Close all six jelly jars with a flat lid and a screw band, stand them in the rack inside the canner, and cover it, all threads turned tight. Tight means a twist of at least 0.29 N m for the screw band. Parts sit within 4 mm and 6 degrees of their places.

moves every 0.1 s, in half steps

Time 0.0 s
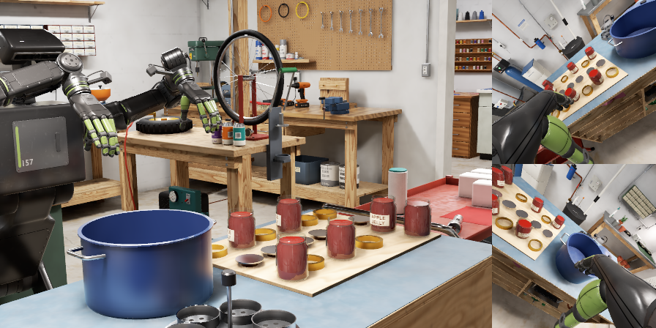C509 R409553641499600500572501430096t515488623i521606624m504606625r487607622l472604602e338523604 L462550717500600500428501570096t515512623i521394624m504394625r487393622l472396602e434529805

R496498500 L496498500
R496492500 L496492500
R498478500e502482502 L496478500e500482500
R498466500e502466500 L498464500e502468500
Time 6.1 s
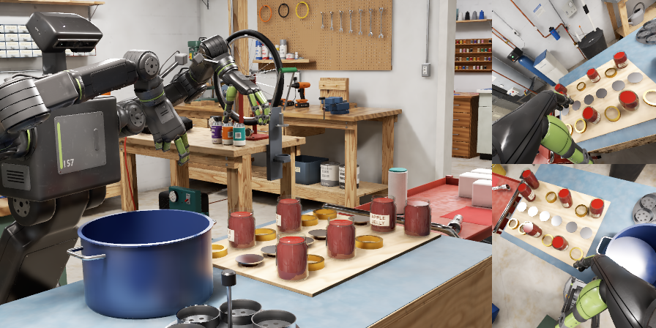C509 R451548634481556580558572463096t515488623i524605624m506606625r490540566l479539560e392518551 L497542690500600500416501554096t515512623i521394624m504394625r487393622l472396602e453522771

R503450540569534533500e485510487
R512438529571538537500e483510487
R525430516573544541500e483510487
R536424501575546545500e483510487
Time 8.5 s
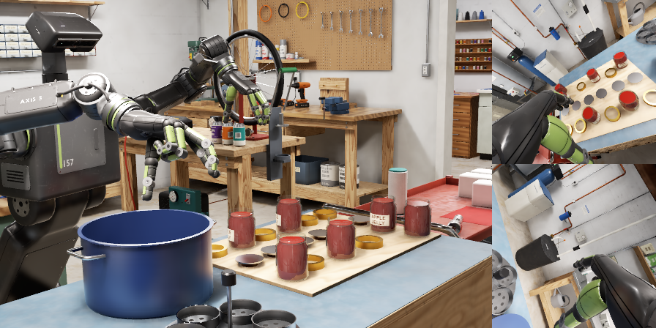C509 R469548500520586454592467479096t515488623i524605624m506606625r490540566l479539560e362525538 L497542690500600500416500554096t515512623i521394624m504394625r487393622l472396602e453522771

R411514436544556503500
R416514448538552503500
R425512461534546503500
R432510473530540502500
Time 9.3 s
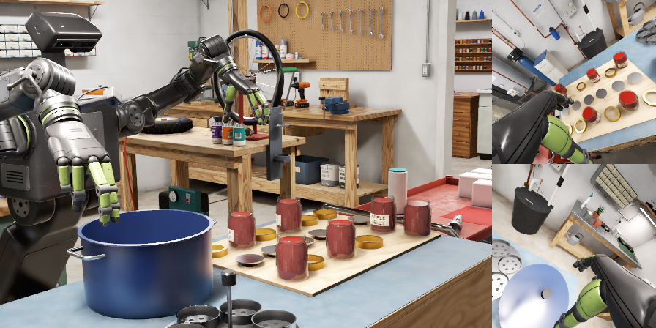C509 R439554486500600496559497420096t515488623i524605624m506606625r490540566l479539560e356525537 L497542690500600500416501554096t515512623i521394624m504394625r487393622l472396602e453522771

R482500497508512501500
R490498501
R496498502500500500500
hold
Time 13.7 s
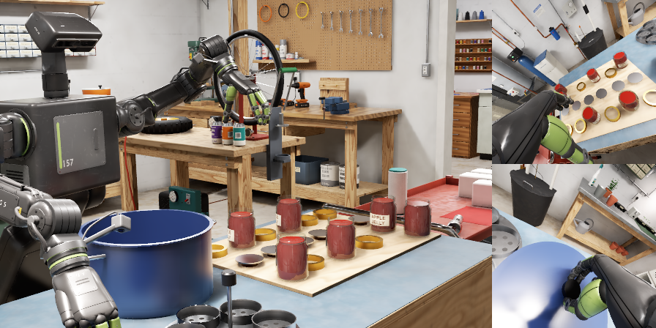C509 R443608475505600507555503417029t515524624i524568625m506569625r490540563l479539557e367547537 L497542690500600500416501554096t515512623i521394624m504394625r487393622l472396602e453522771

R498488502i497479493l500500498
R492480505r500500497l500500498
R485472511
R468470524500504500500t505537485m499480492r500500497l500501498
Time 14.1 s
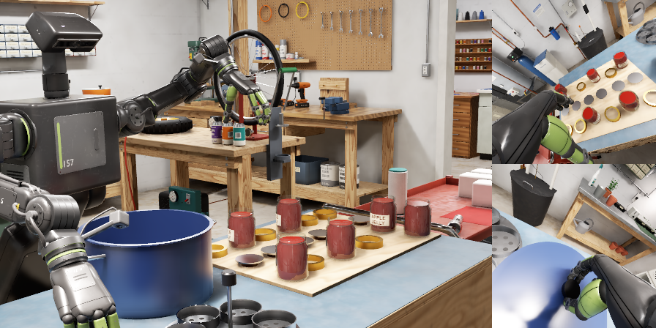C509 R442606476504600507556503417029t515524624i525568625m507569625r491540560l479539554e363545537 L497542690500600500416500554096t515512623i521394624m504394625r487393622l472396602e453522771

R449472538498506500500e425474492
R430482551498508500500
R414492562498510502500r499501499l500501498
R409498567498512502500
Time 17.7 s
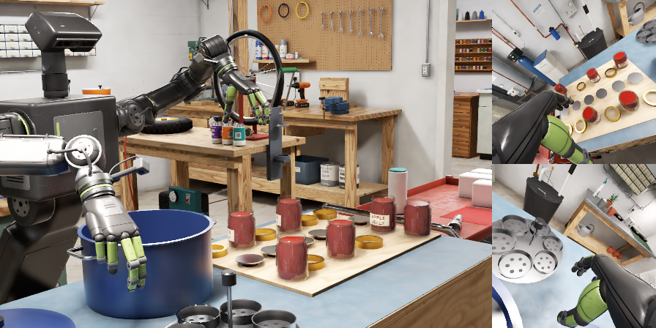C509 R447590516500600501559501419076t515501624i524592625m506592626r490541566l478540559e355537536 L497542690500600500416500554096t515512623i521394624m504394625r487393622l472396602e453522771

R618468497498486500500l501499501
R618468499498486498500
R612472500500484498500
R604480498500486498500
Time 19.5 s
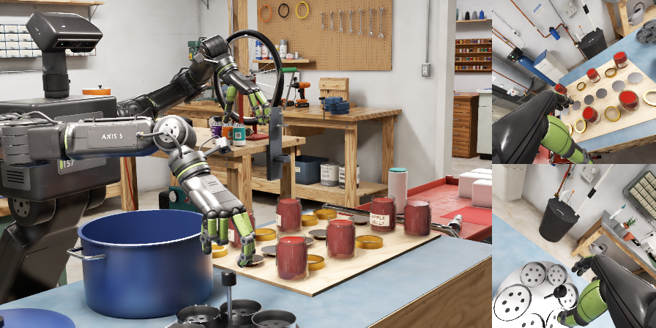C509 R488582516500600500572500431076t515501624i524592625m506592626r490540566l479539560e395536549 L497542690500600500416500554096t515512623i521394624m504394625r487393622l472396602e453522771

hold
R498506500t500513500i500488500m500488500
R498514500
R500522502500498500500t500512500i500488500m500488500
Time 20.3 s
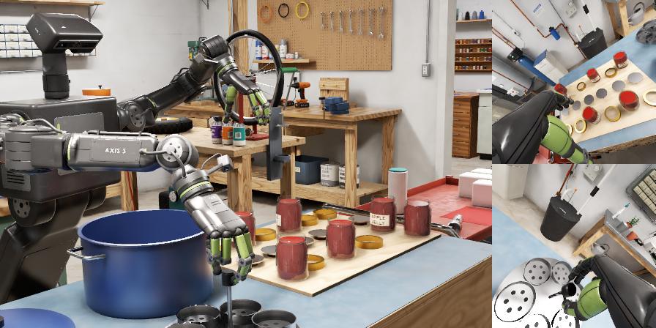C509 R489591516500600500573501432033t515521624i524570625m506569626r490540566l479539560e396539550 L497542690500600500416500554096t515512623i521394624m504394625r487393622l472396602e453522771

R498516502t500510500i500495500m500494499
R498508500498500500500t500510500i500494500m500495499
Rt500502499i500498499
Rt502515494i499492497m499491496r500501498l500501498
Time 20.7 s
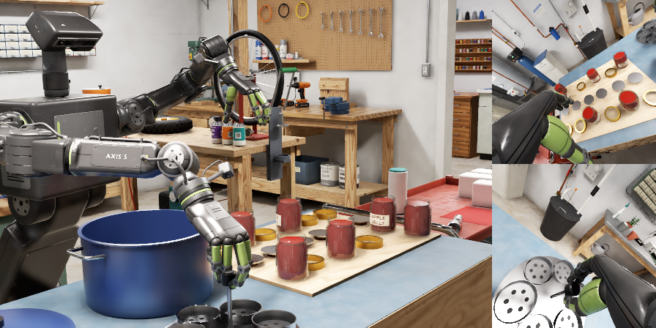C509 R490593516500600500573500432021t515527625i524563626m506563625r490540566l479539560e396541550 L497542690500600500416500554096t515512623i521394624m504394625r487393622l472396602e453522771

Rt503527488i497486494m499485493r500500497l501500497
Rt503522492i498489496m499488494
Rt503524491i498488496m500487495r500500497l501500497
Rt503524492r500500497
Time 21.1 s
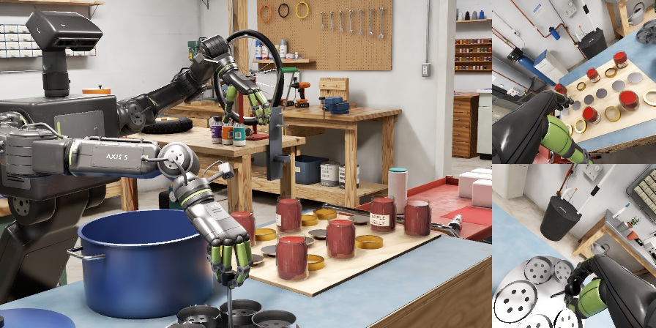C509 R490594516499600500573500432018t515529623i524562624m506561624r490540563l479539557e396541550 L497542690500600500416500554096t515512623i521394624m504394625r487393622l472396602e453522771

Rl500500498
R496492500r500500497l500500498
R496484500
R496464500500498498500t502524492r500500497l500501498
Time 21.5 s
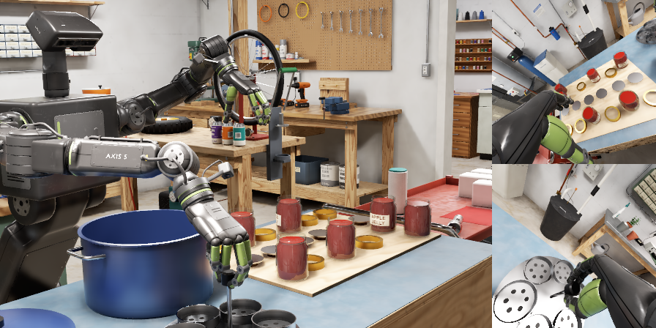C509 R489593516499600500573500432018t515529624i524562625m506561625r491540559l479539554e396540550 L497542690500600500416500554096t515512623i521394624m504394625r487393622l472396602e453522771

R498442502500496498500t502526491i498487496m499486494r499501498l500501498
R496418502500494500500t502527489i497486495
R496404502500490500500t502528489m499485493r499501499
R496392502500486500500t502527490m499486493r500501499l500501499
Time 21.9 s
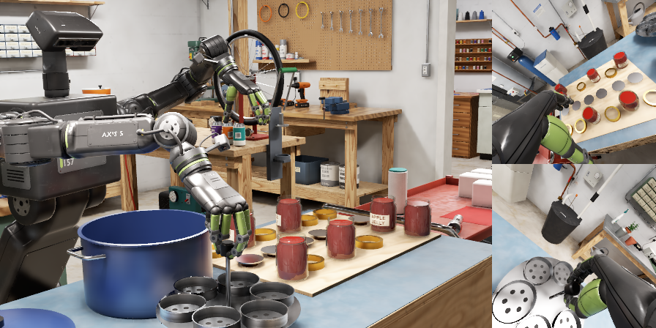C509 R489578516500600499576500436017t515529624i523562625m506561625r490541558l479540552e395534550 L497542690500600500416500554096t515512623i521394624m504394625r487393622l472396602e453522771

R496386502502486500500t502525491
R492390507502486500500i499487495m500487494r500501499e512446521
R487400515500484500500t502524491r500501499l500501499
R472418528500484500500t501524491
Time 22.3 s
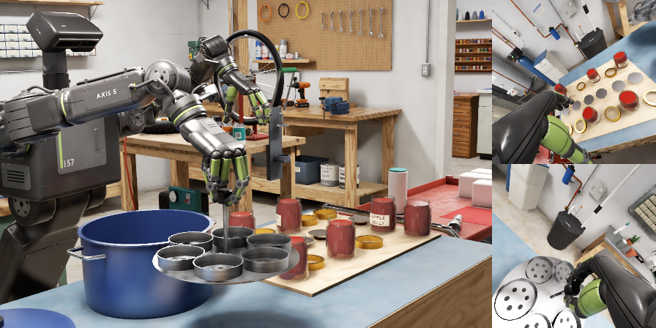C509 R489555518500600500583500445017t516528624i524561625m506561625r490542556l478541551e396523553 L497542690500600500416500554096t515512623i521394624m504394625r487393622l472396602e453522771

R457442545500484500500
R440466561500486500500t501524492i497489497m499488495r500501500
R429482575500486500500
R424494582500484500500t502523492i497489496e419500466
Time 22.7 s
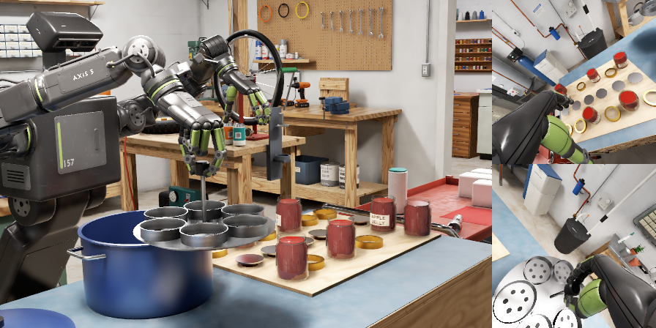C509 R477547531500600499589500455018t515528624i524561625m506561625r490542556l478542551e382521545 L497542690500600500416500554096t515512623i521394624m504394625r487393622l472396602e453522771

R424498584502484500500t501522493e426500473
R426500584502486500500t501520493i498489496m499489495e436502481
R430500581502486500500i498490496e445502486
R439504571502486502500
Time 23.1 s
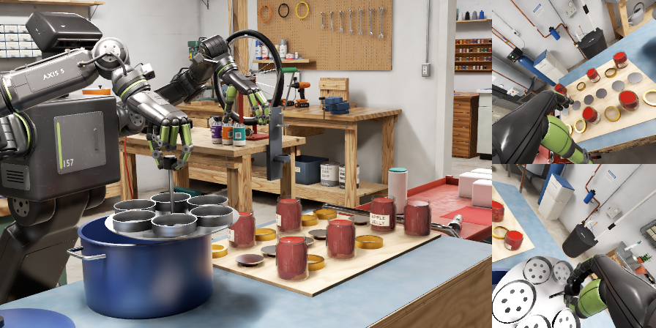C509 R461547549501600499594499466018t515528624i524561625m505561625r490543556l478542551e366521540 L497542690500600500416500554096t515512623i521394624m504394625r487393622l472396602e453522771

R452508554502490502500
R468508534502492500500t501521493
R483508519
R493504509t501523492i498488496m500488494
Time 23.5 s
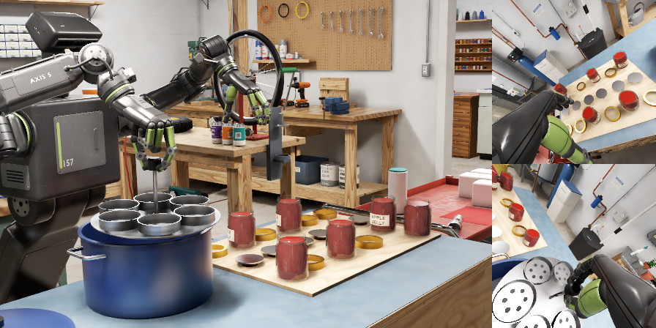C509 R454549557500600500596500472018t515528624i523562625m505561626r490543556l478542551e361523538 L497542690500600500416500554096t515512623i521394624m504394625r487393622l472396602e453522771

hold
hold
hold
R493494509500498500500
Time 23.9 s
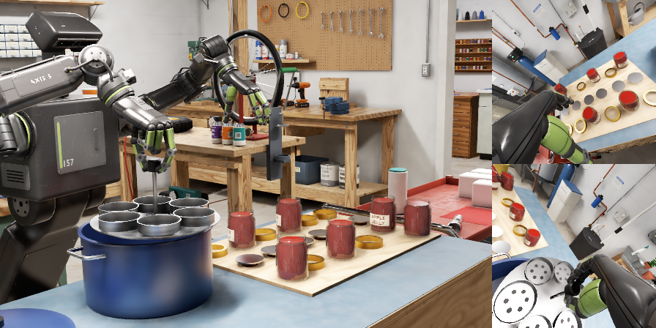C509 R454550557500600500596500471017t515528624i523561625m505561625r490543556l478542551e361523538 L497542690500600500416500554096t515512623i521394624m504394625r487393622l472396602e453522771

R489494519
R482496531498498500500
R477496544498496498500
R474496552498494498500
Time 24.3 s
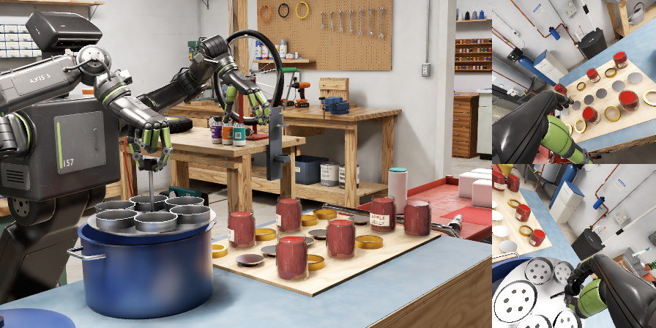C509 R450550564501600499596499474017t515529624i523561625m505561625r490543556l478542551e359523538 L497542690500600500416500554096t515512623i521394624m504394625r487393622l472396602e453522771

R472496554498496498500
R475500546500496498500
R482506533
R489516519500498500500e496498500
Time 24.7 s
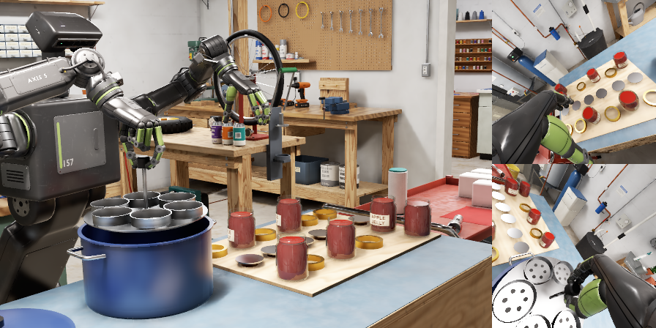C509 R446551574502600498597498477017t514528624i523561625m505561625r490543556l478542551e359522538 L497542690500600500416501554096t515512623i521394624m504394625r487393622l472396602e453522771

R494524506
R496534500
R496546500
R496558500
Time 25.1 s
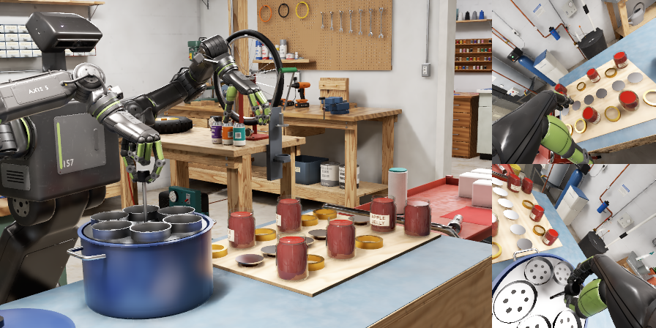C509 R445560575502600498597498477017t514529624i523561625m505561625r490543556l478542551e358525538 L497542690500600500416500554096t515512623i521394624m504394625r487393622l472396602e453522771

R496568500
R498578500
R498580500e500532496
R496572500e498530496
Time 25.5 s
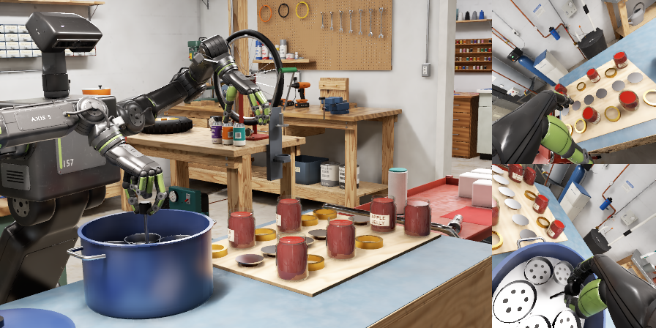C509 R445577575501600498597498477017t514529624i523561625m505561625r490543556l478542551e357533536 L497542690500600500416500554096t515512623i521394624m504394625r487393622l472396602e453522771

R496562500e500526498
R498548500e504520500
R498534502e504516500
R498520502e502508500
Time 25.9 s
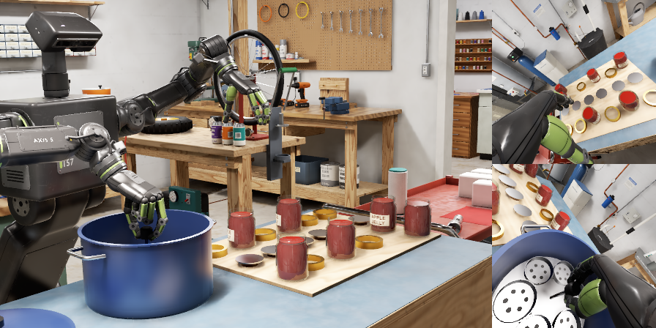C509 R445590575502600498597498477017t514529624i523561625m505561625r490543556l478542551e357538536 L497542690500600500416501554096t515512623i521394624m504394625r487393622l472396602e453522771

R496512500
R496502500
R498498500t500522493
hold
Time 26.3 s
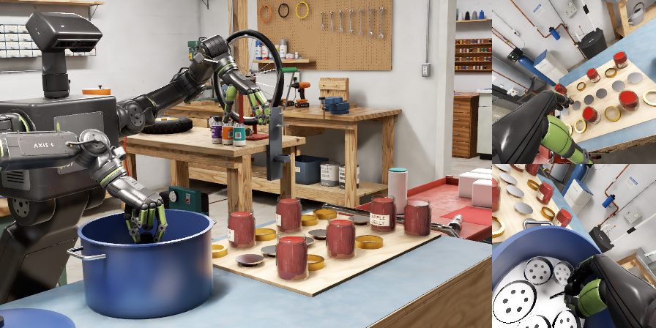C509 R445592575502600498597498477017t514528624i523561625m505561625r490543556l478542551e357539536 L497542690500600500416501554096t515512623i521394624m504394625r487393622l472396602e453522771

hold
hold
hold
hold
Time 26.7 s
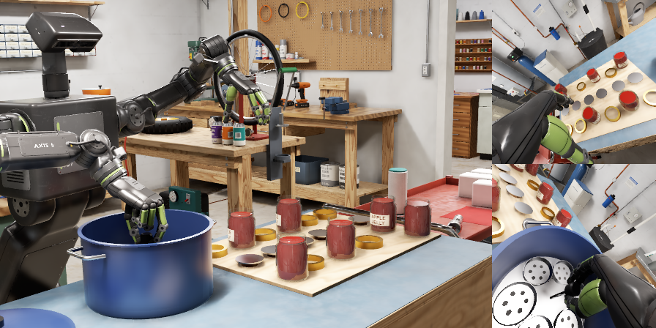C509 R445592575502600498597498477018t513528624i523561625m505561625r490543556l478542551e357539536 L497542690500600500416500554096t515512623i521394624m504394625r487393622l472396602e453522771

R498492500
R498488500500502500500
hold
R498494500498504498500
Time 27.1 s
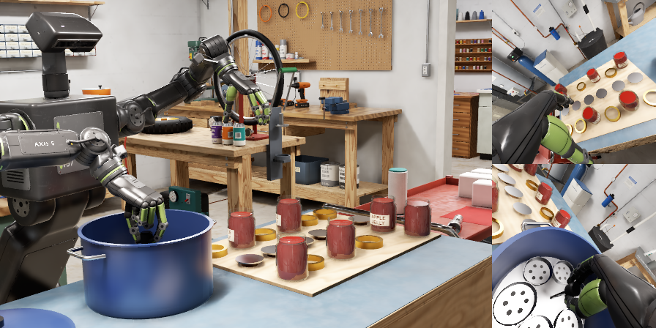C509 R445591575502600498597498476018t513528624i523561625m505561625r490543556l478542551e358538536 L497542690500600500416500554096t515512623i521394624m504394625r487393622l472396602e453522771

hold
R498498500500504500500t503522492
R496500502
R496500502
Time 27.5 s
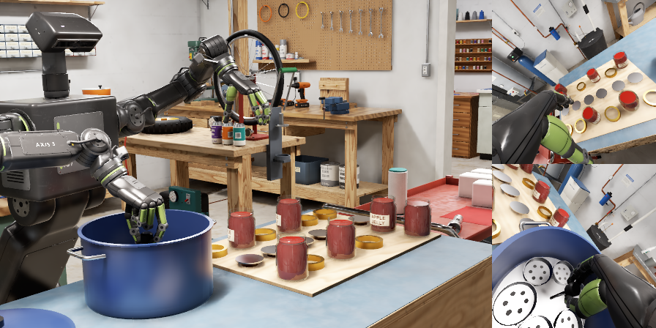C509 R445592575502600498596498474017t514528624i523561625m505561625r490543556l478542551e358539536 L497542690500600500416500554096t515512623i521394624m504394625r487393622l472396602e453522771

R498498500
hold
Rt502523493
hold
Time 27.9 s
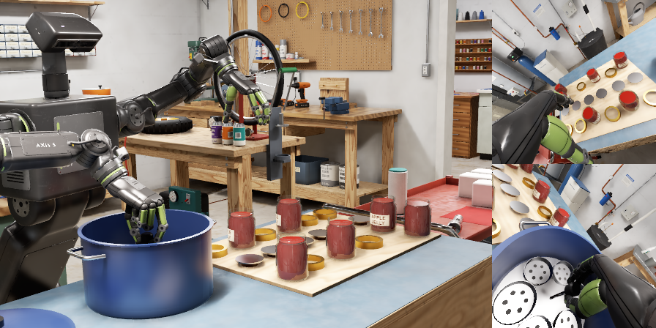C509 R445592575502600498596498474018t514528624i523561625m505561625r490543556l478542551e358539536 L497542690500600500416500554096t515512623i521394624m504394625r487393622l472396602e453522771

hold
R496498500t501512497i499494498m500494498
Rt500500499i500500501m500499500
R498488500t500498500i500502500m500502500
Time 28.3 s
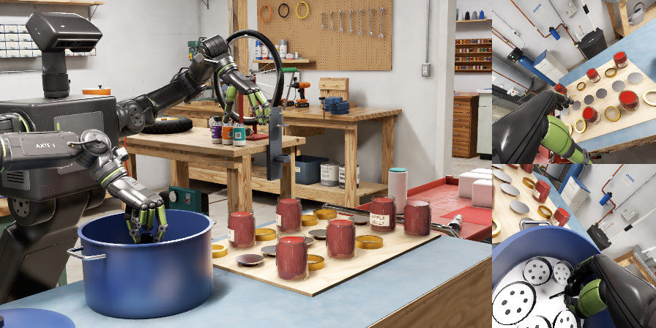C509 R445592575502600498596498474020t514527624i523562626m505561626r490543556l478542551e358539536 L497542690500600500416500554096t515512623i521394624m504394625r487393622l472396602e453522771

R498476500t500496500i500504500m500504500
R496454502t501491500i500511499m500513499r500499502l500499501
R496434500t501478500i500523500m500523500r500499504l501497503
R498422500t501470500i500532500m500526501l500499504
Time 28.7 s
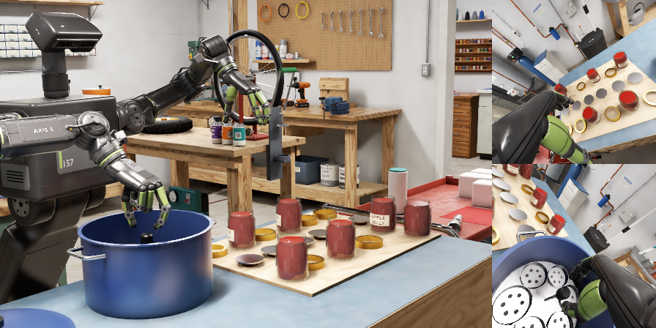C509 R445581575502600497596497473051t515512624i523578626m505578626r490542559l478540553e358535536 L497542690500600500416500554096t515512623i521394624m504394625r487393622l472396602e453522771

R498420500t501475500i500531500m501531500r500499506l500499503
R498436500t500483499i500520499l500499506e500466504
R498456500t500492499r500499505
R496476500r500500502
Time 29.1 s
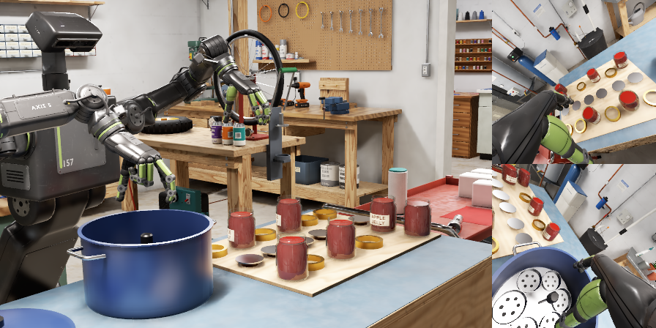C509 R445568575502600497596497474096t515490624i524604625m506604625r490540565l478539559e358528537 L497542690500600500416500554096t515512623i521394624m504394625r487393622l472396602e453522771

Rr500500502
hold
hold
B500502500
B501507498
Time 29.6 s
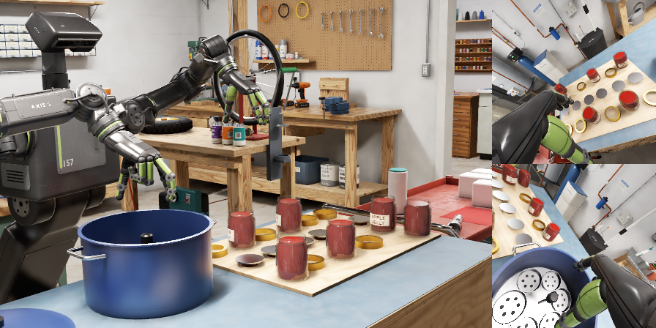C509 R445568575502600498596498474096t515489623i524604625m506604625r490541566l478539559e358528537 L497542690500600500416500554096t515512623i521394624m504394625r487393622l472396602e453522771

B501514496
B502522494
B503529493
B504536491
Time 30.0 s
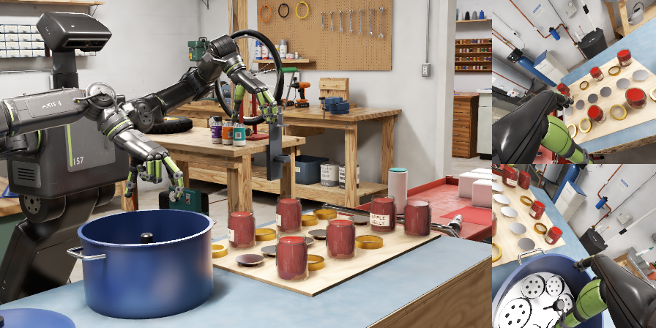C509 R450568582502600498596497472096t515489623i524604625m506604625r490541566l478539559e362528544 L504542696501600500417501556096t515512623i521394624m504394625r487393622l472396602e461522777

B504542490
B505547488
B505551487
B506555486
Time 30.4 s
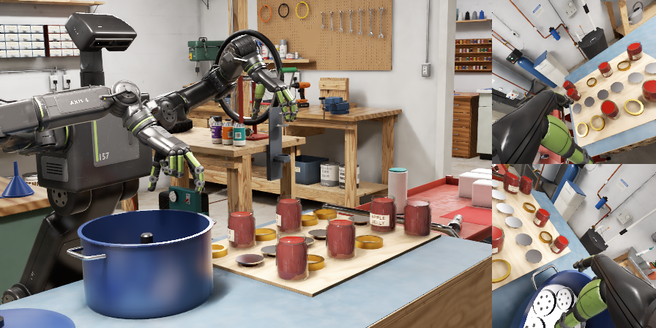C509 R461568596502600497595497468096t515489623i524604625m506604625r490541566l478539559e370528561 L519542708501600500419501559096t515512623i521394624m504394625r487393622l472396602e478522790

B506557486
R500498502 B506560485
B506560485
B507561484
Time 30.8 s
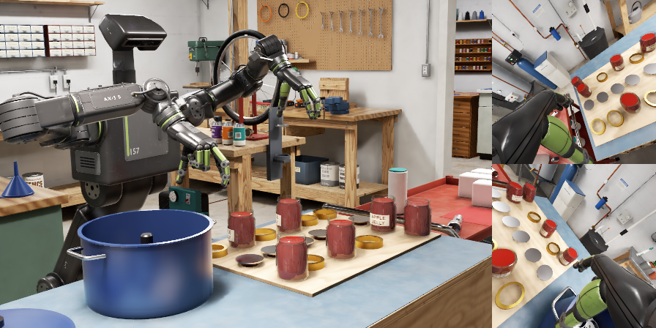C509 R474568613502600497593498464096t515489623i524604625m506604625r490541566l478539559e382528582 L538542722500600500422501563096t515512623i521394624m504394625r487393622l472396602e500522805

B507560484
B506558485
B506556486
B506552487
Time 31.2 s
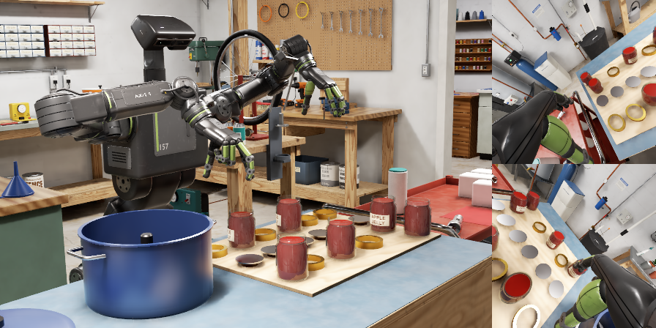C509 R489568628501600497591498459096t515489623i524604625m506604625r490541566l478539559e395528601 L557542734500600500425500566096t515512623i521394624m504394625r487393622l472396602e523522819

B505547488
B504542489
B503537491
B503531493
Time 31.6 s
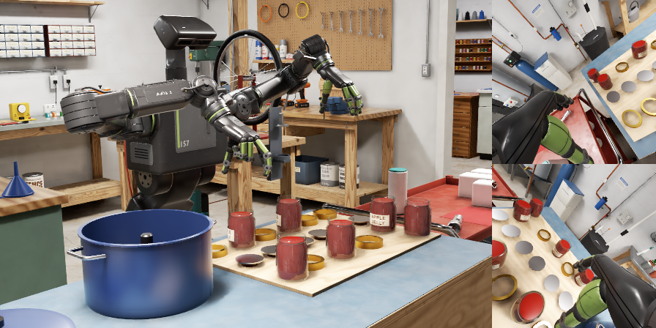C509 R499568638501600497590498457096t515489623i524604625m506604625r490541566l478539559e405528616 L571542742500600500427500569096t515512623i521394624m504394625r487393622l472396602e540521829

B502524494
B502516496
B501508498
hold
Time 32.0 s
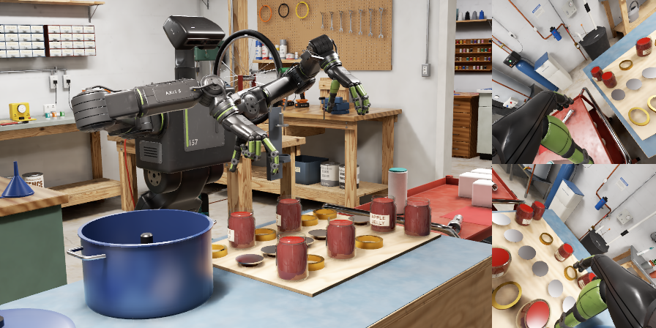C509 R503568642501600497590498456096t515489623i524604625m506604625r490541566l478539559e409528621 L576542745500600500428500569096t515512623i521394624m504394625r487393622l472396602e547521833

hold
hold
hold
hold
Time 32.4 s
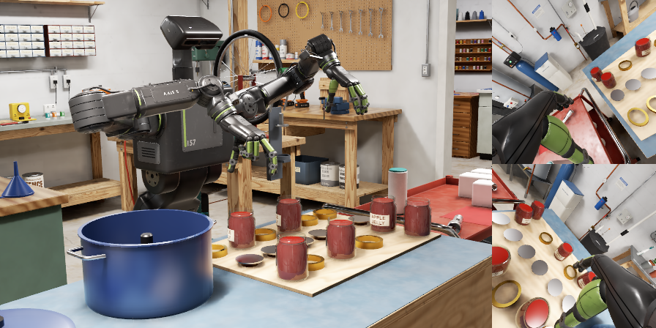C509 R502568641501600497590497456096t515489623i524604625m506604625r490541566l478539559e409528621 L575542745500600500428501569096t515512623i521394624m504394625r487393622l472396602e547522833

hold
hold
hold
hold
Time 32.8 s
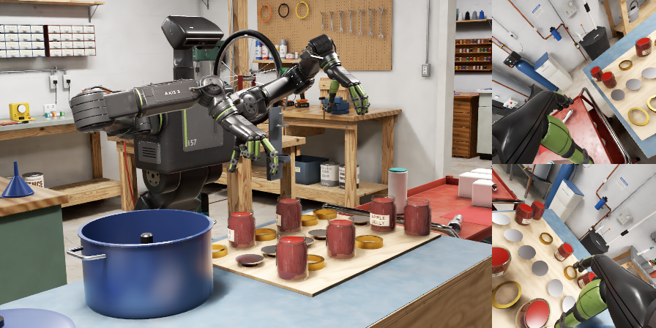C509 R502568641501600497590498456096t515489623i524604625m506604625r490541566l478539559e409528621 L575542745500600500428500569096t515512623i521394624m504394625r487393622l472396602e547522833

hold
Li501500500r500507501l500501500
Li502500500m501500500r500533498l502518507
Lm502500500r502562474l505549500
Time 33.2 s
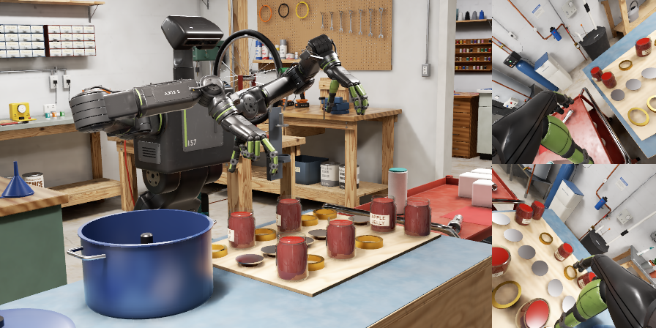C509 R502568641501600497590498456096t515489623i524604625m506604625r490541566l478539559e409528621 L575542745500600500428500569096t515512623i522395624m504394625r487413622l473405606e547522833

Li502500500r502556453l507563475
Lr503533451l505546453
Ll503519460
Lr500501490l500501479
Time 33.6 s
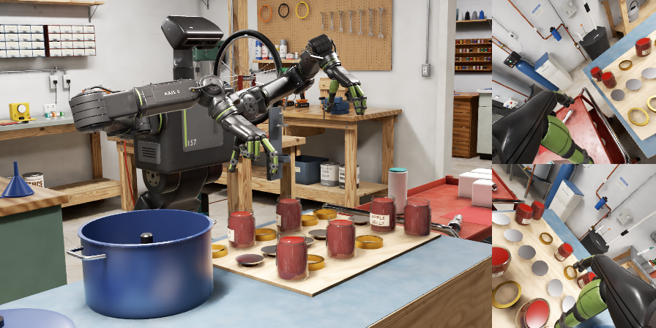C509 R502568641501600497590498456096t515489623i524604625m506604625r490541566l478539559e409528621 L575542745500600500428501569096t515512623i524395624m506394625r490460571l478462565e547522833

L498498500l501500496
Lr500500498l501500498
L500500502498498500500l501500498
L506502506496496502500r500500498
